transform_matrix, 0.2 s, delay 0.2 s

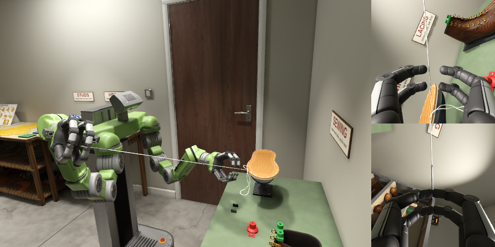R 480 -694 1285, 90 -44 0, 18 36 92, 0, tips 18 -7 130, 18 5 130, -18 6 130, -18 -6 130. L 727 -196 1029, 90 -43 0, -15 -31 -94, 22, tips 18 19 130, 18 -19 131, -18 -19 131, -18 19 131. Base. Camera 890 -1037 1444, -40 89 -24, 92 40 -5
right matrix: 0.397 0.178 0.900 0.480 0.825 0.360 -0.435 -0.694 -0.402 0.916 -0.003 1.285; gripper: 0.000; thumb: 0.018 -0.007 0.130; index: 0.018 0.005 0.130; middle: -0.018 0.006 0.130; ring: -0.018 -0.006 0.130
left matrix: -0.408 -0.147 0.901 0.727 -0.848 -0.306 -0.433 -0.196 0.339 -0.941 0.000 1.029; gripper: 0.022; thumb: 0.018 0.019 0.130; index: 0.018 -0.019 0.131; middle: -0.018 -0.019 0.131; ring: -0.018 0.019 0.131
base: 0.000 0.000 0.000

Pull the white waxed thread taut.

right matrix: 0.400 0.177 0.899 0.478 0.823 0.362 -0.438 -0.699 -0.403 0.915 0.000 1.288; thumb: 0.018 -0.005 0.128; index: 0.018 0.002 0.127; middle: -0.018 0.001 0.128; ring: -0.018 -0.002 0.127
left matrix: -0.407 -0.147 0.901 0.727 -0.848 -0.306 -0.433 -0.196 0.339 -0.941 0.000 1.029; gripper: 0.021; thumb: 0.018 0.019 0.131
